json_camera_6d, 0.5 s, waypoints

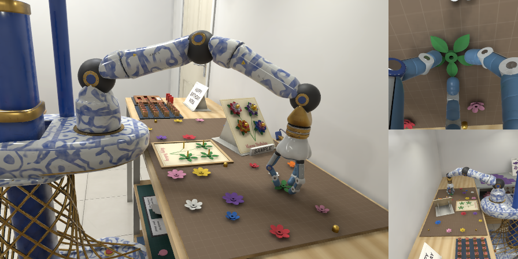R 265 157 763, -8 95 32, 94 17 -28, 36, tips 0 -25 146, 23 11 146, -24 14 146. Base. Camera 402, 7 -95 -32
{"arm": {"position": [0.265, 0.157, 0.763], "rotation": [0.321, -0.278, 0.905, 0.944, 0.170, -0.282], "gripper": 0.036, "thumb": [0.000, -0.025, 0.146], "index": [0.023, 0.011, 0.146], "middle": [-0.024, 0.014, 0.146]}, "base": [0.000, 0.000, 0.000]}

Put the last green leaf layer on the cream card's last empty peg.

{"arm": {"position": [0.242, 0.098, 0.766], "rotation": [0.312, -0.280, 0.908, 0.947, 0.167, -0.274], "gripper": 0.022, "thumb": [0.000, -0.022, 0.145], "index": [0.018, 0.010, 0.144], "middle": [-0.019, 0.011, 0.144]}, "base": [0.000, 0.000, 0.000]}
